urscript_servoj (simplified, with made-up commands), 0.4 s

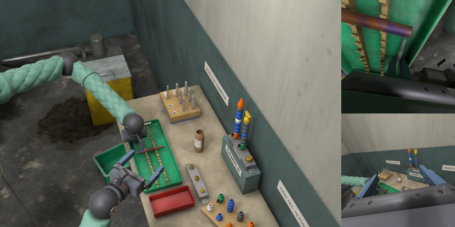R joints 40 30 -26 122 -119 48 -1, 767 -46 422, 57 82 -7, 82 -57 2, 110. L joints 55 58 -71 110 -119 104 -23, 668 392 20, -10 32 -94, -96 -29 0, 11. Torso joints 677. Base. Camera 861 -854 1459, -1 71 -71, 100 -1 -2
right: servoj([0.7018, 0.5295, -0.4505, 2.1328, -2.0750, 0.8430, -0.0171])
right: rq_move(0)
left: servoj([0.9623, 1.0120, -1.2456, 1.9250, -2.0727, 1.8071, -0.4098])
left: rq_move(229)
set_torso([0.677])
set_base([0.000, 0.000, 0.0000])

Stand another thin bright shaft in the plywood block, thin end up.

left: servoj([0.9767, 1.0300, -1.2229, 1.9432, -2.0530, 1.8098, -0.4025])
left: rq_move(255)
set_base([0.000, 0.000, -0.0004])
